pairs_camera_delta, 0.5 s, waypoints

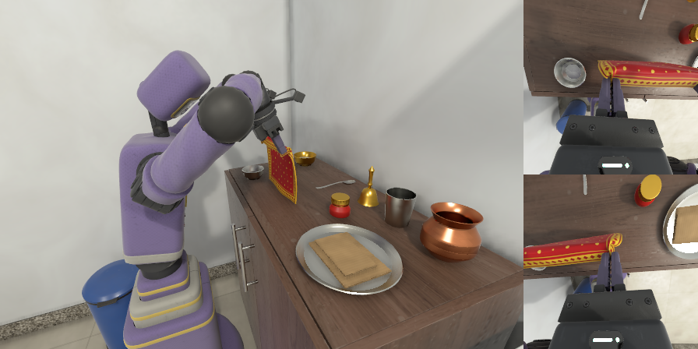R 52 -69 625, 46 76 46, 32 34 -88, 2. L -1 -122 768, 48 79 38, 27 28 -92, 2. Camera 350, -7 -93 -37

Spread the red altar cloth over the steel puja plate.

R: position x=+65 y=-27 z=-94 rotation rx=+4.1 ry=+5.0 rz=-11.4 grip=-2 | L: position x=+65 y=-28 z=-91 rotation rx=-1.8 ry=+11.7 rz=-12.3 grip=-2
